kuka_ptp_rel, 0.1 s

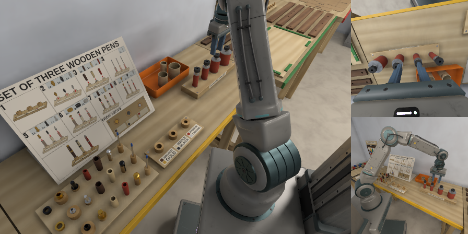R joints 49 35 -36 87 21 65 120, 220 -531 1030, 0 -1 -100, 48 88 0, 40. Torso joints 524. Base. Camera 217 312 1495, 12 -67 -73, -97 -23 5

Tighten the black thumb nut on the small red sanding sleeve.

PTP_REL {A1 2.33, A2 0.38, A3 -0.27, A4 -2.67, A5 0.06, A6 2.28, A7 -1.64}
GRIP(79.8)
